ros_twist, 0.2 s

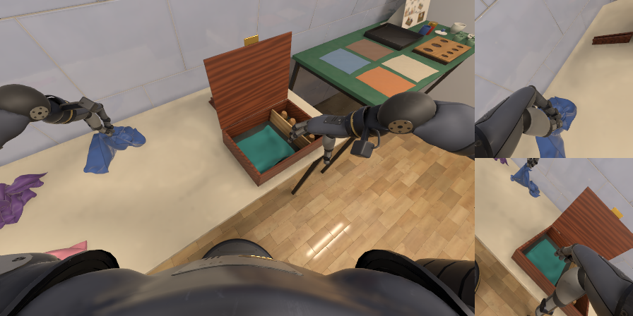R 409 -209 222, 0 0 -100, 69 73 1, 96, tips 15 -13 123, 21 106 124, 4 106 125, -13 106 122, -28 105 102. L 501 427 203, 0 0 -100, -99 -10 0, 0, tips 16 -36 126, 21 -49 125, 7 -48 126, -13 -47 121, -28 -49 109. Base. Head 0 57. Camera 120 0 623, 54 0 -84, 0 -100 0

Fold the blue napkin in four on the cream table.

right_twist: {linear: {x: 0.003, y: 0.006, z: 0.005}, angular: {x: 0.00, y: 0.00, z: 0.00}}
right_gripper: {position: 0.096}
right_thumb: {thumb_x: 0.000, thumb_y: 0.000, thumb_z: 0.000}
right_index: {index_x: 0.000, index_y: 0.000, index_z: 0.000}
right_middle: {middle_x: 0.000, middle_y: 0.000, middle_z: 0.000}
right_ring: {ring_x: 0.000, ring_y: 0.000, ring_z: 0.000}
right_little: {little_x: 0.000, little_y: 0.000, little_z: 0.000}
left_twist: {linear: {x: 0.053, y: -0.061, z: 0.000}, angular: {x: 0.00, y: 0.00, z: -0.12}}
left_gripper: {position: 0.000}
left_thumb: {thumb_x: 0.000, thumb_y: 0.000, thumb_z: 0.000}
left_index: {index_x: 0.000, index_y: 0.000, index_z: 0.000}
left_middle: {middle_x: 0.000, middle_y: 0.000, middle_z: 0.000}
left_ring: {ring_x: 0.000, ring_y: 0.000, ring_z: 0.000}
left_little: {little_x: 0.000, little_y: 0.000, little_z: 0.000}
cmd_vel: {linear: {x: 0.000, y: 0.000}, angular: {z: 0.15}}
head: {pan: 0.00, tilt: 0.00}
